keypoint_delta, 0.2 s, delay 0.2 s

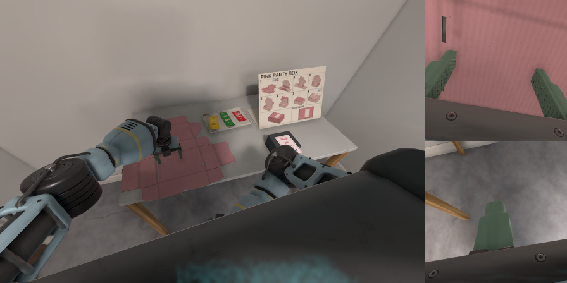R -7 637 152, -21 72 67, 95 0 30, 0. L -201 594 416, -1 100 1, 96 0 29, 90. Base. Head -17 49. Camera 1414, 0 75 66, 100 0 0

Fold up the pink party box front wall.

R500500500496500499504500501 L502524492500499500500499500 B500500500 E501500
